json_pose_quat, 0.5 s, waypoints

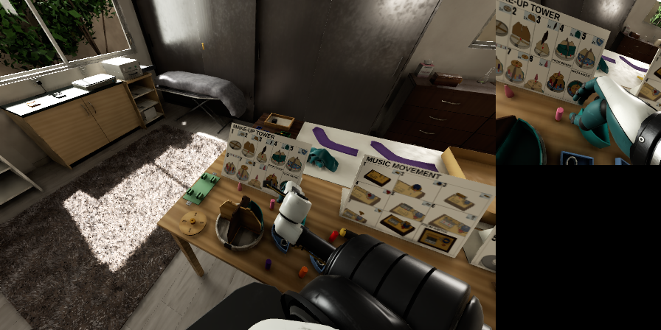R 351 -417 143, 39 2 -92, 37 -92 14, 26, tips 15 27 124, 23 67 125, 7 67 125, -10 40 66, -22 39 59. Base. Head -34 43. Camera 58 -52 741, 60 -41 -68, -56 -83 0
{"arm": {"position": [0.351, -0.417, 0.143], "rotation": [0.031, 0.959, 0.199, 0.197], "gripper": 0.026, "thumb": [0.015, 0.027, 0.124], "index": [0.023, 0.067, 0.125], "middle": [0.007, 0.067, 0.125], "ring": [-0.010, 0.040, 0.066], "little": [-0.022, 0.039, 0.059]}, "base": [0.000, 0.000, 0.000], "head": [-0.600, 0.749]}

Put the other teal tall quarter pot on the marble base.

{"arm": {"position": [0.280, -0.426, 0.141], "rotation": [0.081, 0.977, -0.104, 0.166], "thumb": [0.015, 0.026, 0.124], "little": [-0.021, 0.039, 0.060]}}
